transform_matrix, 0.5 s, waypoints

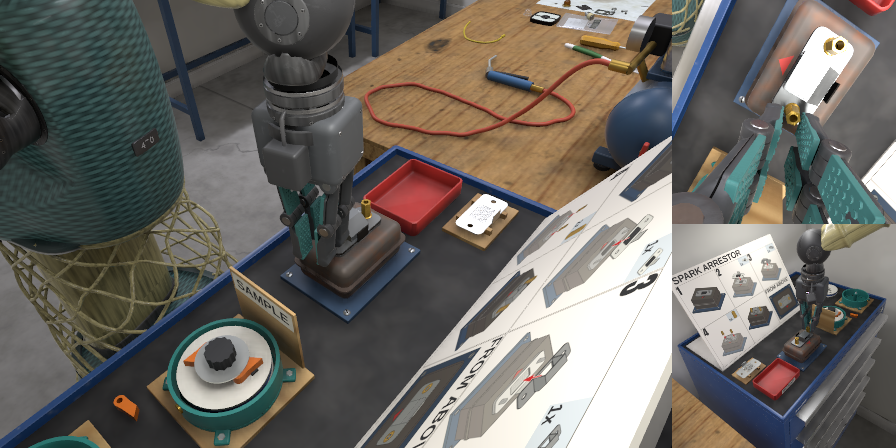R 690 -204 91, 1 0 -100, 100 1 1, 14. Camera 894 -516 438, -38 64 -67, 88 47 -5
matrix: -0.013 1.000 0.005 0.690 1.000 0.013 0.004 -0.204 0.004 0.005 -1.000 0.091; gripper: 0.014

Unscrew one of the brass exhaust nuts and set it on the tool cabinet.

matrix: 0.479 0.878 0.008 0.680 0.878 -0.479 0.005 -0.202 0.008 0.005 -1.000 0.092; gripper: 0.000
